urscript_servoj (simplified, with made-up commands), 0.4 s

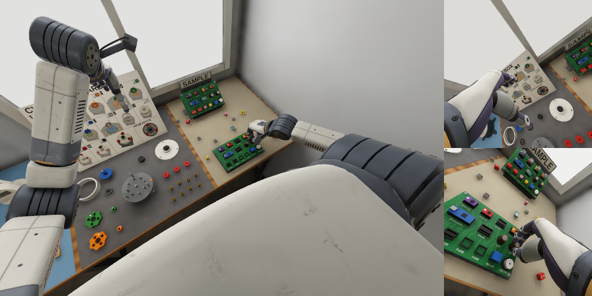R joints -27 56 -1 115 30 -44 31, 399 -394 41, 0 0 -100, 100 0 0, 6, tips 14 37 124, 24 58 125, 5 58 125, -10 43 56, -22 42 51. L joints 58 4 -39 95 17 -108 42, 608 18 336, 0 0 -100, -100 0 0, 96, tips 15 12 123, 21 -106 124, 4 -106 125, -13 -107 122, -28 -104 102. Torso joints 793. Base. Camera 106 -35 689, 44 -27 -86, -53 -85 0
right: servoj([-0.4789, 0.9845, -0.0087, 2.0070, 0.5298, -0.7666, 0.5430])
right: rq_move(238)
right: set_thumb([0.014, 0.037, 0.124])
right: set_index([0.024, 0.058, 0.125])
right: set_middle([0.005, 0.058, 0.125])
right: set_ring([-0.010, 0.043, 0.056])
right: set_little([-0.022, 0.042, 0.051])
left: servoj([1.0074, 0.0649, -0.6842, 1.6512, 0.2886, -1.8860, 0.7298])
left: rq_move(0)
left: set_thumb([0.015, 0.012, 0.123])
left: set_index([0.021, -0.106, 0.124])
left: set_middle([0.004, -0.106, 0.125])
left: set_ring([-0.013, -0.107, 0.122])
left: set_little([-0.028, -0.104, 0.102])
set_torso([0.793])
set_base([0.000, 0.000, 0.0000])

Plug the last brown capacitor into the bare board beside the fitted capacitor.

right: servoj([-0.4400, 0.9595, -0.0557, 1.9565, 0.5203, -0.7471, 0.5235])
right: rq_move(255)
right: set_thumb([0.018, 0.066, 0.111])
right: set_index([0.021, 0.045, 0.120])
right: set_middle([0.006, 0.044, 0.118])
right: set_ring([-0.010, 0.042, 0.056])
right: set_little([-0.022, 0.042, 0.050])
left: servoj([1.0123, 0.0596, -0.6860, 1.6307, 0.2882, -1.8763, 0.7268])
set_base([0.000, 0.000, 0.0001])
